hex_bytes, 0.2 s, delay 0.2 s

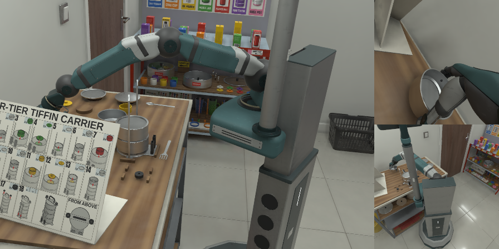R -484 678 1168, -10 99 6, -97 -9 -24, 96, tips 16 -15 120, 21 112 120, 4 105 125. Base. Camera 1620, 3 45 90, 100 -6 0

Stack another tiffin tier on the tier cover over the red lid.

7F87DD74880080080005A800800800800800800800800800800800800
